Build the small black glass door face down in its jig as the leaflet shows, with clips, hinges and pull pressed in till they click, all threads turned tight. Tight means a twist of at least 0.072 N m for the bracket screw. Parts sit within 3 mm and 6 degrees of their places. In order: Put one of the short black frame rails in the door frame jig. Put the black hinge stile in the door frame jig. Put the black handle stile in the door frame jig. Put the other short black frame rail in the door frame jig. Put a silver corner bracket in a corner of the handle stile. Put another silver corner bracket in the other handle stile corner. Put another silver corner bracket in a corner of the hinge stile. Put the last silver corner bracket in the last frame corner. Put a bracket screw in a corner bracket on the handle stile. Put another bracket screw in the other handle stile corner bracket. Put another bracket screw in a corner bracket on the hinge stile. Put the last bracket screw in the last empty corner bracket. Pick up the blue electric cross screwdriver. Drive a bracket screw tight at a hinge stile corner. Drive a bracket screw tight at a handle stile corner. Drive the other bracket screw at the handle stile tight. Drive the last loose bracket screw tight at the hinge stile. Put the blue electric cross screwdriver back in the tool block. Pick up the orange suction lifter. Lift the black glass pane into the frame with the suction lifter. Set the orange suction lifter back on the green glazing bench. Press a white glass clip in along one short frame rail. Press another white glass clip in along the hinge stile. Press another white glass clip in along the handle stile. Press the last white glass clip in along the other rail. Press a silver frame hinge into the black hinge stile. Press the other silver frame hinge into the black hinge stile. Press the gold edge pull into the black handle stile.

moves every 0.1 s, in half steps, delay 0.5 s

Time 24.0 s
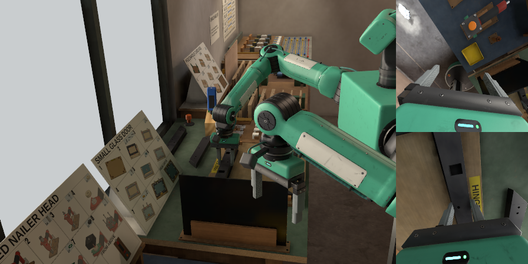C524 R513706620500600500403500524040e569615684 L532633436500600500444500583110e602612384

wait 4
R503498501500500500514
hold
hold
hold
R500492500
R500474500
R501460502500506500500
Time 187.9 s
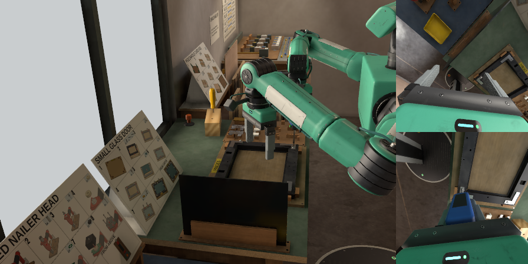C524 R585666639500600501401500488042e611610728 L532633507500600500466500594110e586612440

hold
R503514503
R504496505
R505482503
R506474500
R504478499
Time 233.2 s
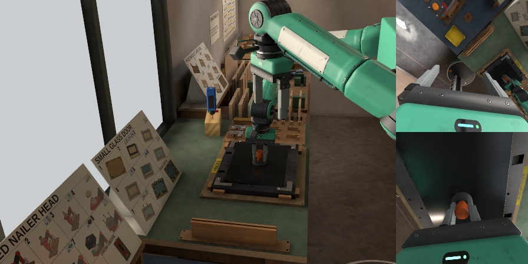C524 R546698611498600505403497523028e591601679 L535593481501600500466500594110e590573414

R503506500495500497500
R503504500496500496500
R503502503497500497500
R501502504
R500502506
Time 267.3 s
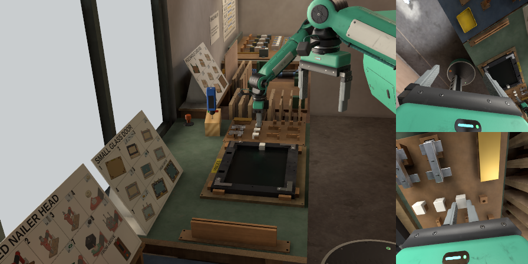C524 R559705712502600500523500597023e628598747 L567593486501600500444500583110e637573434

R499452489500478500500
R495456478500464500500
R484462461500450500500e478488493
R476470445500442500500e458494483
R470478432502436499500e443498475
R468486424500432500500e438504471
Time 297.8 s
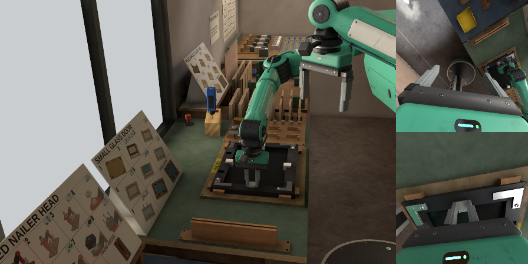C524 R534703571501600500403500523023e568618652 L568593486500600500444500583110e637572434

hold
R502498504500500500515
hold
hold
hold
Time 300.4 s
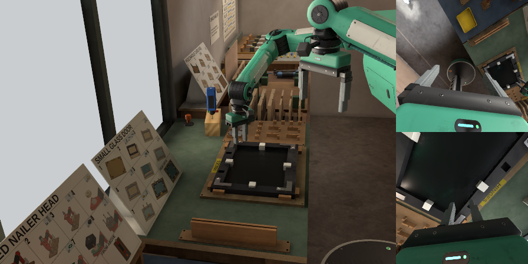C524 R529687638500600500419500441035e581602709 L567593485501600500444500583110e637572434

R491494619502460499500
R492496612502462499500
R493502596500466500500
R496512576500472500500e516498514
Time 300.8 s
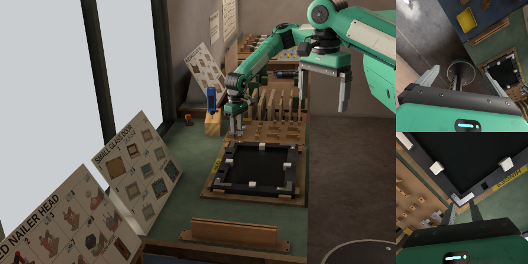C524 R527686660500600500437500423035e589599719 L567593485501600500444500583110e637572434

R499522550500478500500
R499528530500484500500
R500534513500490500500
R502532504
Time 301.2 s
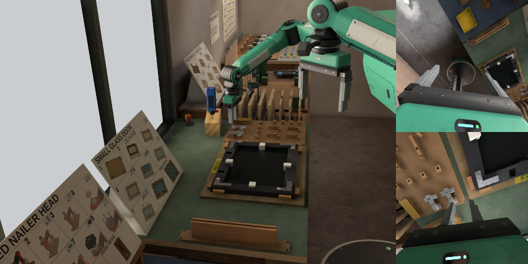C524 R525685686500600500464500407035e600598731 L567593486500600500444500583110e637572434

R503520501
hold
hold
R502498499
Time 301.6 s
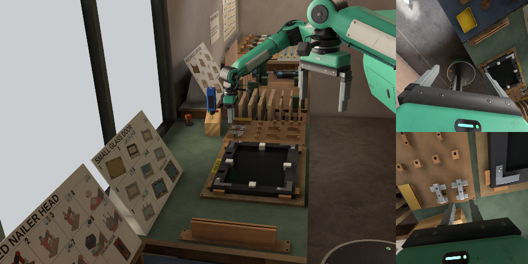C524 R524690694501600499475500403035e601598732 L567593486501600500444500583110e637572434

hold
hold
R502500499
hold
R504498498
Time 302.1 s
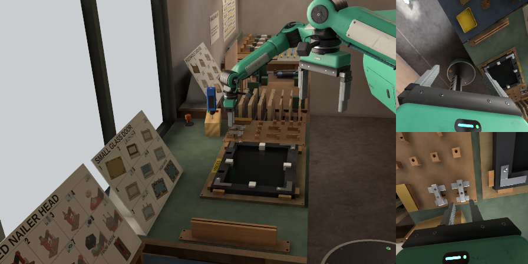C524 R524694694501600500476500403035e601600731 L567593486501600500444500583110e637572434

hold
hold
hold
hold
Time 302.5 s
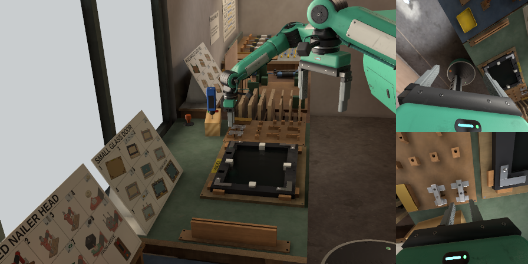C524 R524694694501600500476500403035e600600731 L567593486501600500444500583110e637572434

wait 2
R498516501501500502500
R496532502
R499536503
R501530502
R502526499
R502522499
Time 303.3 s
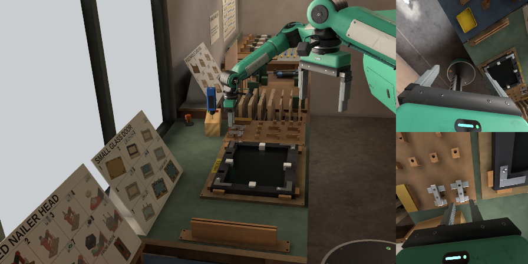C524 R524694694500600500476500403035e600601730 L567593486501600500444500583110e637572434

R502512499
R503504501
hold
R503498501502500499465
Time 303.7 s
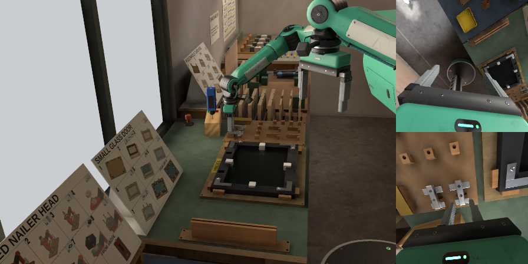C524 R524702694500600500476500403035e599604729 L567593486501600500444500583110e637572434

hold
hold
hold
hold
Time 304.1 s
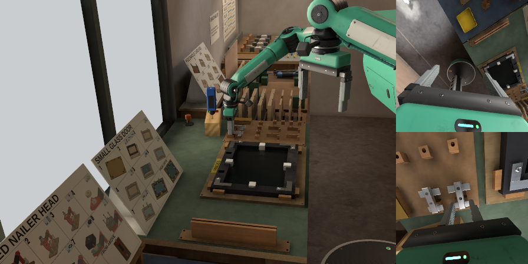C524 R524704694500600500476500403035e599605728 L567593486501600500444500583110e637572434

hold
hold
hold
R503498501
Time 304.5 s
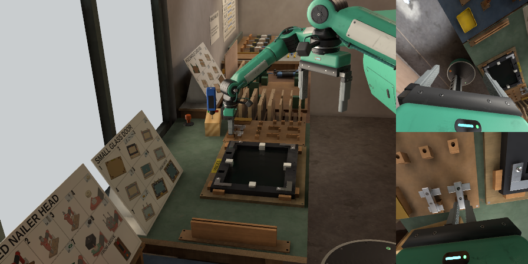C524 R524704694500600501476501403015e598605728 L567593486501600500444500583110e637572434

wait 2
R503478501500502500500
R502460499500508500500
R500452491498522501500
R499454480498536501500
R496460462500550500500
R492466445500558500500
R490476431500564500500e467496470
R490484427500568500500e461496464
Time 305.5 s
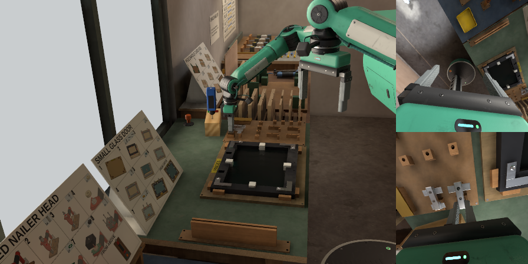C524 R524698693500600501469501405015e599603729 L567593486501600500444500583110e637572434

R488490423498570501500
R488492423498570501500
R488494423498570501500
R490494424498570501500
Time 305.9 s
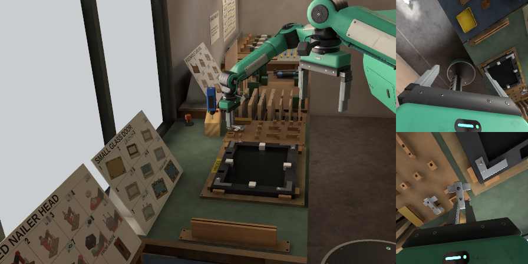C524 R522692683500600501434501425015e596601727 L567593486501600500444500583110e637572434

R490494424498570501500
R490492422498570501500
R488494423499570498500e464502447
R488494423499572498500
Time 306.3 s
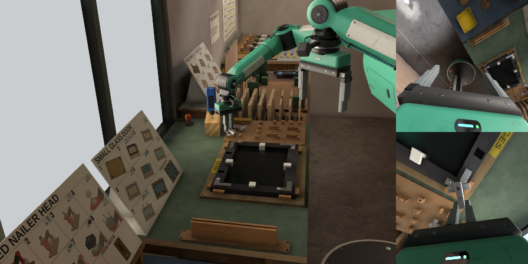C524 R519690666500600500406500467015e588601719 L567593486501600500444500583110e637572434

R488494423500572500500
R490494422499570503500
R490494424499570503500
R489494425498570501500
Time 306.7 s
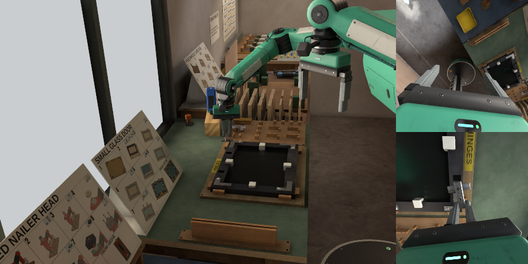C524 R516689650500600499402500517015e581603709 L567593486501600500444500583110e637572434

R489494425500570500500
R489494425500570500500
R490494424498570501500
R490496424498570501500
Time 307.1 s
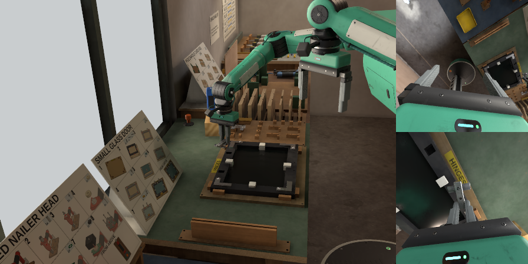C524 R513689634500600500423500564015e575604698 L567593485501600500444500583110e637572434

R491502429500568500500
R491508435500564500500
R492516450498554501500
R494524467498544501500
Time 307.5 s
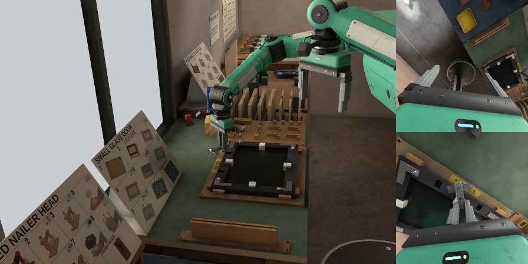C524 R510688619500600500458500591015e571605688 L567593485501600500444500583110e637572434

R497530486500528500500
R502528495500514500500
R503516501
hold
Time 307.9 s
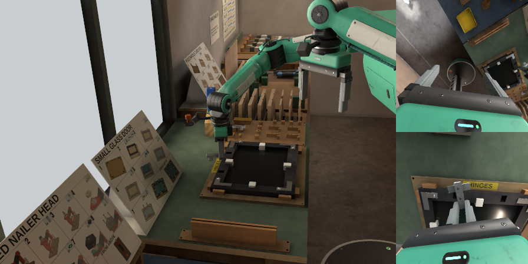C524 R507690603500600500509500600015e567609671 L567593485501600500444500583110e637572434

hold
hold
R501498502500502500500
hold
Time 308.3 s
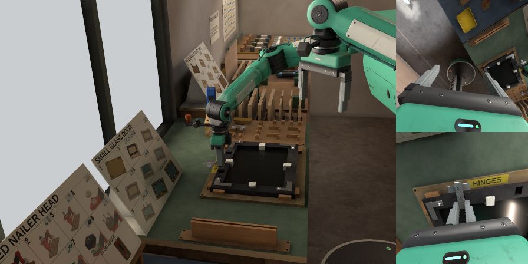C524 R507696601500600500523500597015e567612667 L567593485501600500444500583110e637572434

hold
R504498503
hold
hold
hold
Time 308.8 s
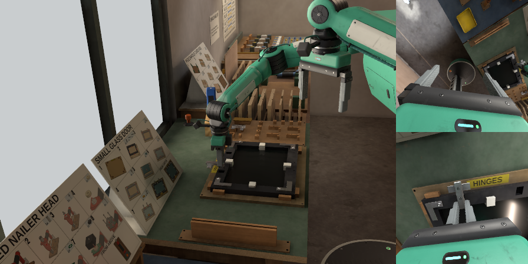C524 R507696601500600500524500597015e567612667 L567593485501600500444500583110e637572434

hold
R503500501
R501504502
R501508502
R502510504
R504510503500498500500
R501508502
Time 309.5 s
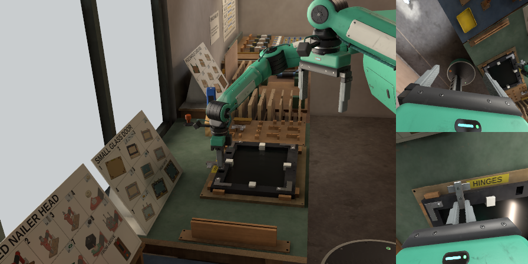C524 R507696601500600500524500597015e567612667 L567593485501600500444500583110e637572434

R501508502500500500500
R503508501
R503508501
R504506503
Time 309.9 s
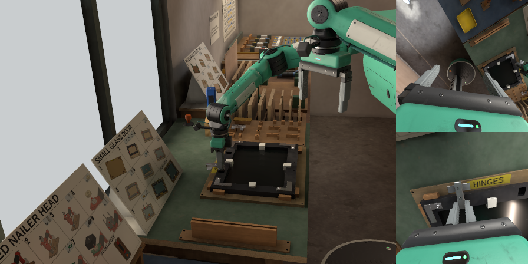C524 R507698601500600500523500597015e568613666 L567593485501600500444500583110e637572434

hold
hold
hold
hold
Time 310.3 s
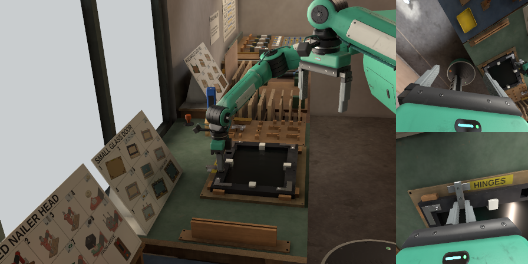C524 R507701601500600500523500597015e568615665 L567593485501600500444500583110e637572434

hold
R502504504
R502512504
R502518504
R504522503
R504528503
R504530503
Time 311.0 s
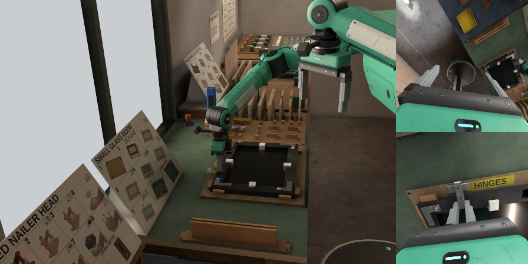C524 R507701601500600500523500597015e568615665 L567593485501600500444500583110e637572434

hold
hold
hold
hold
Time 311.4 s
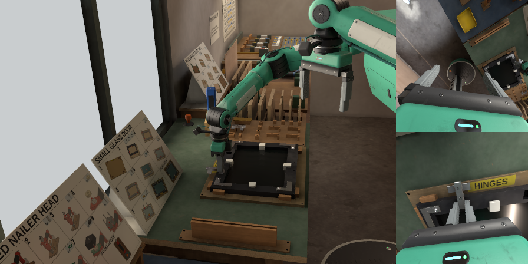C524 R507702601500600500523500597015e568616664 L568593485500600500444500583110e637572434

hold
R502500504
hold
R504500503
R504500503500500500519
hold
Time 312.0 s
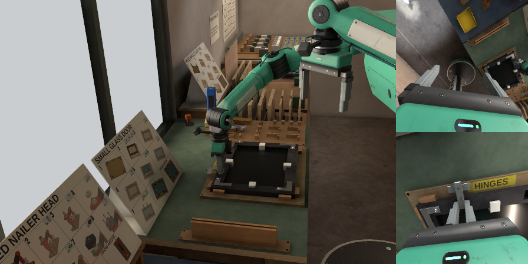C524 R507702601500600500523500597015e568616664 L567593485500600500444500583110e637572434

R504500503
hold
R504494503
R504478503500496500500
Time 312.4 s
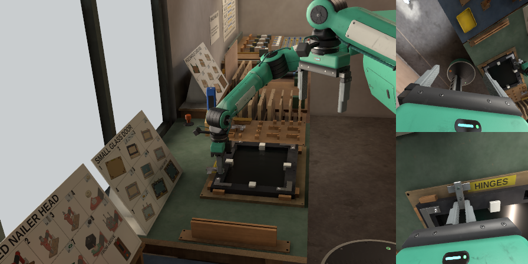C524 R507702601500600500523500597019e568616665 L567593485501600500444500583110e637572434

R503460505500490500500
R503452514500478500500
R506454526498466501500
R509462545498454501500
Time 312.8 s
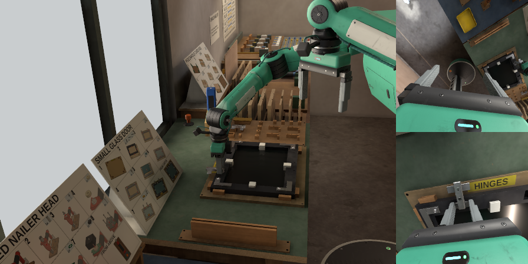C524 R507703601500600500523500597034e568616665 L567593485501600500444500583110e637572434

R512470563500448500500
R515478578500440500500
R518486583499436498500
R518490588500434500500
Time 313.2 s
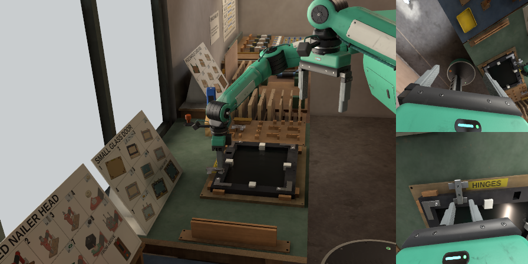C524 R507694604500600500508500600034e567611670 L567593485501600500444500583110e637572434

R518492588500434500500
R518494588500432500500
R518496588500432500500
R519496589500434500500
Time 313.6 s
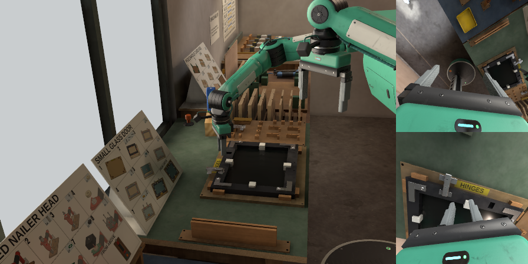C524 R510689619500600500467500594034e570607685 L567593485501600500444500583110e637572434

R519494589499434498500
R518494588499432498500
R518494588500432500500
R518494588500434500500
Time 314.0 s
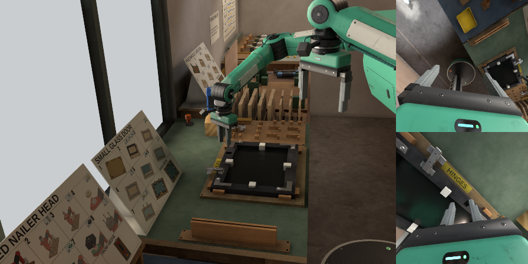C524 R513688634500600500430500572034e574605696 L567593485501600500444500583110e637572434

R518494588500434500500e535484547
R518494588500432500500
R518494588500432500500
R519496587500434500500
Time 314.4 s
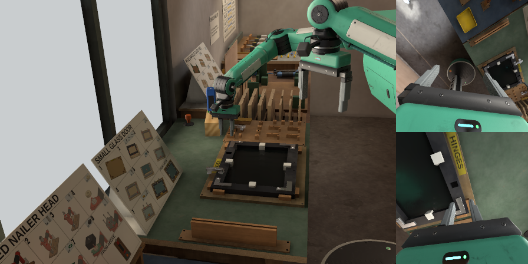C524 R517687655501600500403501524034e584603713 L567593485501600500444500583110e637572434

R518494588500434500500
R518494588500432500500
R518494588500432500500
R519496585500434500500
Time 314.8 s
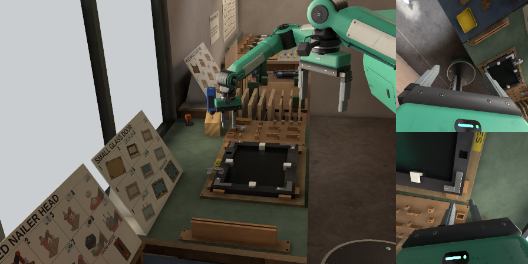C524 R521686673501600500403501476034e592600723 L567593486501600500444500583110e637572434

R519498585500434500500
R516506575500440500500
R513512565500446500500
R509522545501456502500
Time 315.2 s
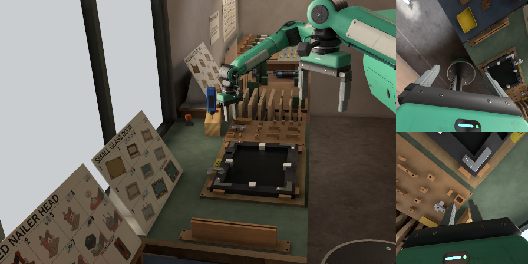C524 R524685692501600500426500433034e602598732 L567593486501600500444500583110e637572434

R506528526501468502500e500504500
R504534512500482500500
R502530504500492500500
R502520499
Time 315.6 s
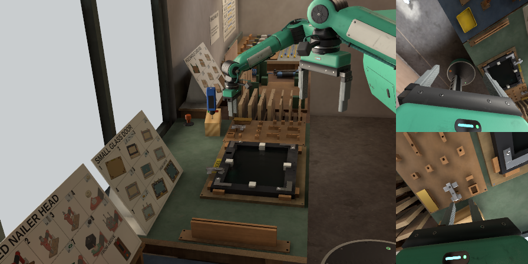C524 R527687708501600500461500408034e609598737 L567593486500600500444500583110e637572434

hold
hold
hold
hold
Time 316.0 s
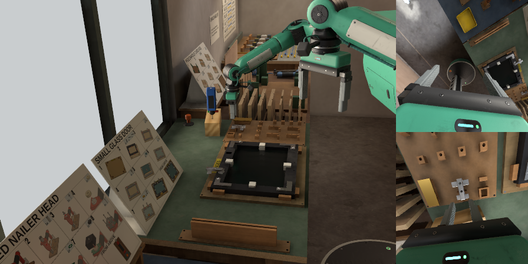C524 R528693711501600500476500403034e609600737 L567593486501600500444500583110e637573434

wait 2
R502514499
R503530496501500502500
R503536496
R502530499
R501524502
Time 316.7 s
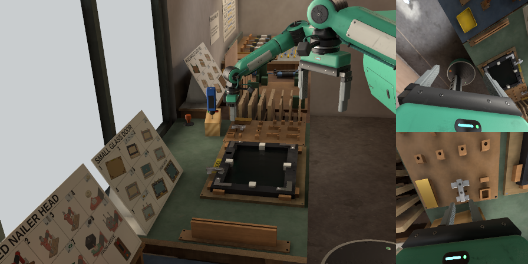C524 R528694711501600500476500403034e608600737 L567593486501600500444500583110e637573434

R503520501
R502512499
R502504499
hold
